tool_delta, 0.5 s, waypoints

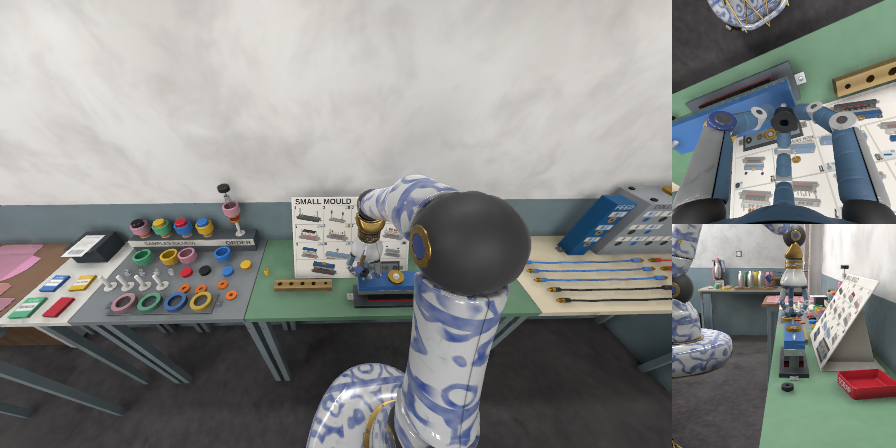R 87 559 434, 0 100 -1, -65 0 76, 25, tips 0 -20 146, 18 10 146, -18 10 146. Base. Camera 703, 0 65 76, 100 0 0

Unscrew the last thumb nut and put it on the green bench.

R570523533500500516486t500515493i480487488m518489490 B500500500
